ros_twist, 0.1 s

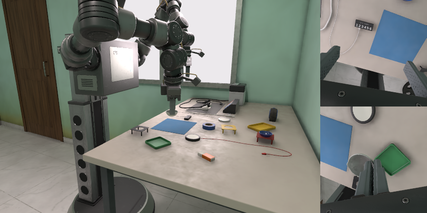R 483 -203 937, -10 25 -96, 39 -88 -27, 3. L 441 114 1027, 0 0 -100, 0 -100 0, 110. Base. Camera 731 -923 1140, -37 90 -24, 92 38 0

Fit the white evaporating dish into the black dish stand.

right_twist: {linear: {x: -0.215, y: 0.044, z: 0.001}, angular: {x: 0.04, y: 0.01, z: 0.68}}
right_gripper: {position: 0.003}
left_twist: {linear: {x: 0.000, y: 0.000, z: 0.000}, angular: {x: 0.00, y: 0.00, z: 0.00}}
left_gripper: {position: 0.110}
cmd_vel: {linear: {x: 0.000, y: 0.000}, angular: {z: 0.00}}
